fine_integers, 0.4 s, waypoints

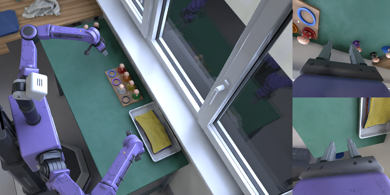R 469 -289 872, 14 2 -99, 99 10 14, 40. L 534 441 845, 33 11 -94, -33 94 0, 55. Base. Camera 167 -734 2410, 28 42 -86, 92 -38 11
46905,-28852,87242,20456,22592,1639,3994,53439,44082,84458,-4742,27468,798,5549,0,0,0

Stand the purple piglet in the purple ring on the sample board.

46911,-28866,87232,20456,22591,1632,3994,54855,53892,82197,-5654,27092,1050,5549,0,-1,-1
